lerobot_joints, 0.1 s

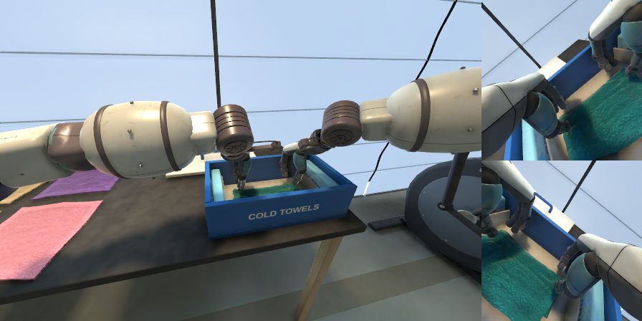R joints -4 118 39 122 74 -50 55, 710 -293 79, 0 0 -100, 99 13 0, 26, tips 21 35 153, 30 82 154, 6 82 155. L joints 132 24 -88 112 59 -84 79, 715 -109 78, 0 0 -100, -98 19 0, 27, tips 21 -34 153, 30 -82 154, 6 -83 154. Torso joints 254. Base. Head -11 29. Camera 275 -18 408, 86 -17 -48, -20 -98 0
{"right_j1.pos": -3.7, "right_j2.pos": 117.8, "right_j3.pos": 39.5, "right_j4.pos": 121.9, "right_j5.pos": 74.3, "right_j6.pos": -49.9, "right_j7.pos": 55.5, "right_grip.pos": 22, "right_thumb_x.pos": 20.8, "right_thumb_y.pos": 34.9, "right_thumb_z.pos": 152.8, "right_index_x.pos": 29.9, "right_index_y.pos": 81.7, "right_index_z.pos": 154.4, "right_middle_x.pos": 5.7, "right_middle_y.pos": 81.9, "right_middle_z.pos": 154.6, "left_j1.pos": 132.2, "left_j2.pos": 24.0, "left_j3.pos": -87.9, "left_j4.pos": 111.8, "left_j5.pos": 59.3, "left_j6.pos": -84.1, "left_j7.pos": 78.5, "left_grip.pos": 23, "left_thumb_x.pos": 21.1, "left_thumb_y.pos": -34.3, "left_thumb_z.pos": 153.1, "left_index_x.pos": 30.0, "left_index_y.pos": -81.5, "left_index_z.pos": 154.4, "left_middle_x.pos": 5.6, "left_middle_y.pos": -82.7, "left_middle_z.pos": 154.4, "t1.pos": 253.7, "forward.pos": 0.0, "left.pos": 0.0, "turn_left.pos": 0.0, "pan.pos": -11.5, "tilt.pos": 28.6}

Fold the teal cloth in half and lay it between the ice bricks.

{"right_j1.pos": -1.9, "right_j2.pos": 117.6, "right_j3.pos": 39.9, "right_j4.pos": 121.9, "right_j5.pos": 76.7, "right_j6.pos": -51.3, "right_j7.pos": 53.9, "right_grip.pos": 23, "right_thumb_x.pos": 21.8, "right_thumb_y.pos": 34.0, "right_thumb_z.pos": 152.8, "right_index_x.pos": 29.9, "right_index_y.pos": 82.2, "right_index_z.pos": 154.4, "right_middle_x.pos": 5.7, "right_middle_y.pos": 82.3, "right_middle_z.pos": 154.6, "left_j1.pos": 133.7, "left_j2.pos": 23.9, "left_j3.pos": -87.2, "left_j4.pos": 111.8, "left_j5.pos": 61.2, "left_j6.pos": -84.9, "left_j7.pos": 78.3, "left_grip.pos": 23, "left_thumb_x.pos": 21.3, "left_thumb_y.pos": -33.7, "left_thumb_z.pos": 153.1, "left_index_x.pos": 30.0, "left_index_y.pos": -82.4, "left_index_z.pos": 154.4, "left_middle_x.pos": 5.6, "left_middle_y.pos": -82.4, "left_middle_z.pos": 154.3, "t1.pos": 253.6, "forward.pos": 0.0, "left.pos": 0.2, "turn_left.pos": 0.0, "pan.pos": -11.5, "tilt.pos": 28.6}
